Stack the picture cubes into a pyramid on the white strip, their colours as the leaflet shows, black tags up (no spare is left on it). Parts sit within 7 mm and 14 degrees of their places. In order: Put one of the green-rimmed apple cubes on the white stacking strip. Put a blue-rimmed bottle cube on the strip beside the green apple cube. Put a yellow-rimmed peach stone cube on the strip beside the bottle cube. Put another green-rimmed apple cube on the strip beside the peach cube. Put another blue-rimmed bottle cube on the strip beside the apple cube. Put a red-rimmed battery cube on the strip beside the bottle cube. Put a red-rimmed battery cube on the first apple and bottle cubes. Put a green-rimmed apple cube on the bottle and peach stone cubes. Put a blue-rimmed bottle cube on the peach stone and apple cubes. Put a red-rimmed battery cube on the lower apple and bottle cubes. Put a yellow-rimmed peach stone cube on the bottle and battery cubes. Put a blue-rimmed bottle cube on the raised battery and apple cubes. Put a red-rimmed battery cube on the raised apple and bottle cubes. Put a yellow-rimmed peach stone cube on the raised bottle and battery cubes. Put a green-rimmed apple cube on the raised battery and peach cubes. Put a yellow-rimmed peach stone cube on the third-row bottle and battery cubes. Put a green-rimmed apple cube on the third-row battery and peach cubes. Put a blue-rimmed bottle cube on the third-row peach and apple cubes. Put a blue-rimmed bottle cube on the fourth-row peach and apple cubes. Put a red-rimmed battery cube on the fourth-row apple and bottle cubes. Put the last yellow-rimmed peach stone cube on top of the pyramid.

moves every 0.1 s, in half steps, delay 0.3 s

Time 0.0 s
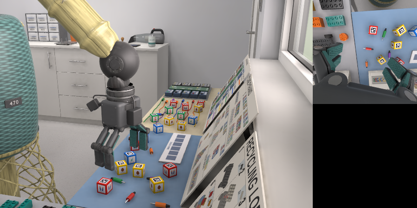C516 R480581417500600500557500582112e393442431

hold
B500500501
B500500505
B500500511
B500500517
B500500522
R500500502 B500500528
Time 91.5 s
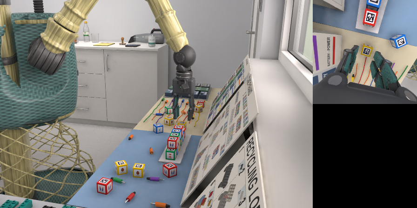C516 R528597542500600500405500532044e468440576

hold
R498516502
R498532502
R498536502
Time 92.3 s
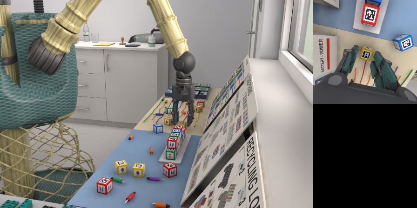C516 R527604542500600500406500533044e473443573

R500498502500500500477
hold
hold
hold
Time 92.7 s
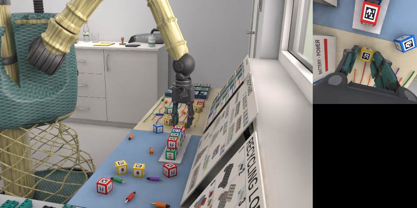C516 R527605542500600500406500533044e473444572

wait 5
R500500502
hold
hold
hold
R500486498
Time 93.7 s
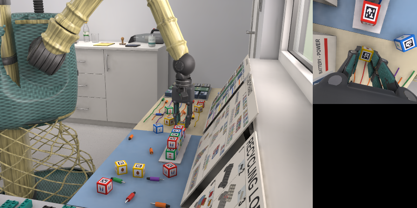C516 R527604542500600500406500533029e473444573

R499470490
R494452466500498500500e470476494
R490440445500496500500e463470481
R489440429500494500500e462470467
R488446421500492500500e467476460
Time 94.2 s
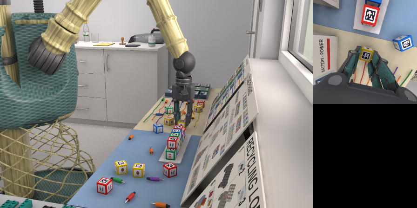C516 R527600540500600500406500533029e469440572

R489454425498492500500e471482464
R489464435498494502500e478488467
R491486457e492498476
R496506476e505504486
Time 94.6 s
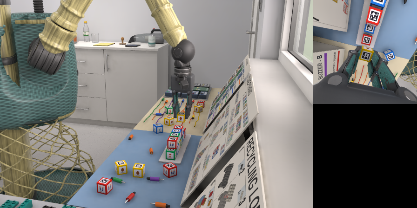C516 R525588524500600501404500528029e461435563

R499510492e508504495
Re502502500
hold
hold
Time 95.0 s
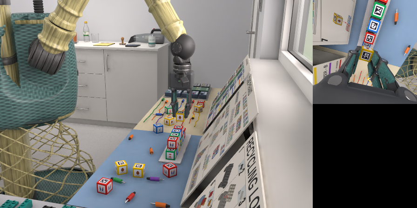C516 R523585516499600500403499526029e460435559

R500520502
R500538504500498500500
R500542504
R500532502
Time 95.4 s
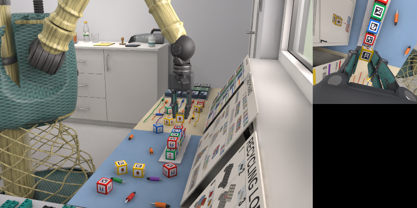C516 R523586516499600500403500526029e461435559

R498520500500500498500e514510495
R498512500500500498515e510506499
Re504502498
hold
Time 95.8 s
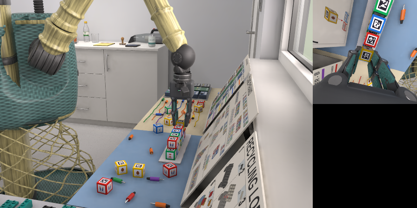C516 R523594516499600500403499525029e465439556

hold
hold
hold
R498484500
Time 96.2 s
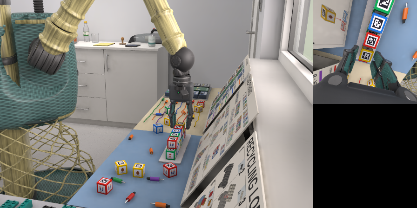C516 R523596516500600500403500525044e467439556

R498468500
R494446504500496500500
R489432511500490500500
R479444520500480500500
R470468528500472502500e457474511
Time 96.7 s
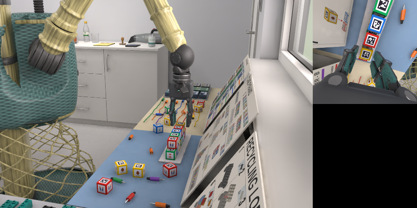C516 R523592516500600500403500525044e464437557

R466496532500468502500e470482502
R464512535500466500500e477488490
R462522533500464500500
R462528533500464500500
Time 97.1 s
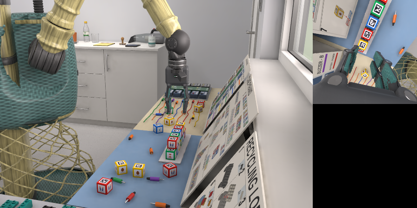C516 R518581521500600500400500508044e452429559

R464532533500466502500
R464532535500466502500
R464534533500468500500
R468534528500472500500
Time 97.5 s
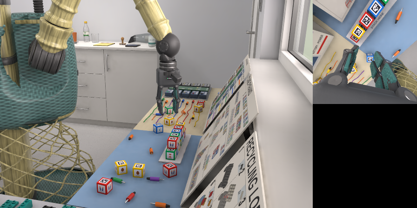C516 R510586528500600500402500481044e449428556

R477532520500480500500
R491526511500490500500
R494516504502496500500
hold
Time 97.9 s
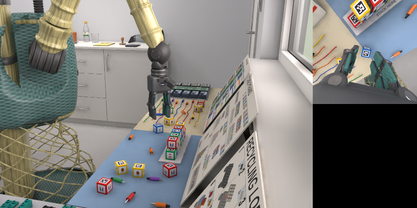C516 R502594535500600499409500459044e451430553

R500498500500500500500
hold
R500502502
R498516500
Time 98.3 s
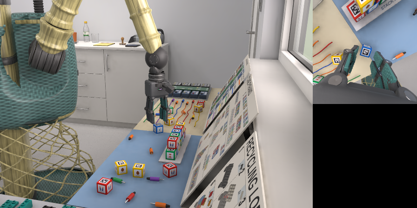C516 R501597536500600500410500456044e452430551

R498530502
R498534502
R498526500
R500512500
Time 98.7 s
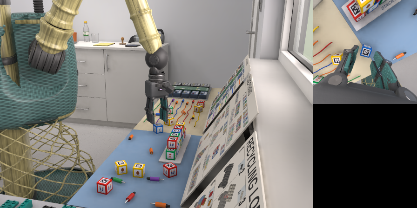C516 R501598536500600500410500456044e454431551

hold
hold
R498498500500500500477
R498500500
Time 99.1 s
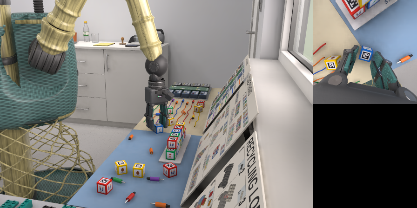C516 R501604536500600500410500456044e459435549

hold
hold
hold
hold
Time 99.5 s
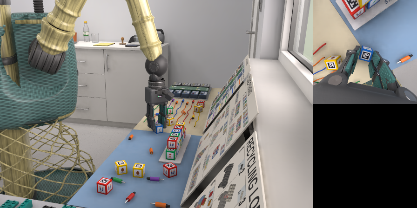C516 R501604536500600500410500456029e458435549

R502482498500500500490e487490511
R503464492500504500500
R508446469500514500500
R514438443500524500500
R520446420500532500500
